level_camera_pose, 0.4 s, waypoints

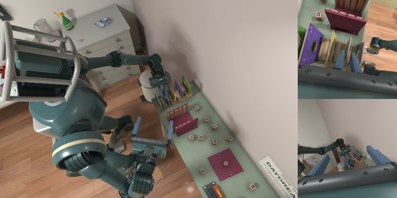R -61 619 267, 21 7 98, 98 -3 -20, 110. L -31 888 557, 18 89 -42, -91 0 -40, 18. Base. Camera 988, -12 85 51, 99 13 0
R485655317521507598598497480110 L492722389518589458409500460018 B500500500

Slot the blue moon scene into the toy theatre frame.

L492723389518589458409500460000
